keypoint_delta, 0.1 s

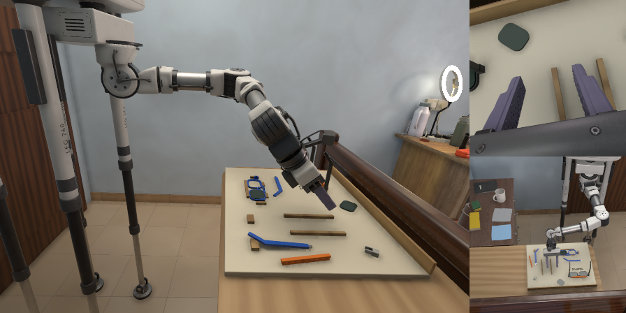R 231 280 498, 67 74 4, 5 1 -100, 54. Base. Camera 348, 2 35 94, 100 -6 0

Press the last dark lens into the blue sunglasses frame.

R541508488468498545513499555 B500500500
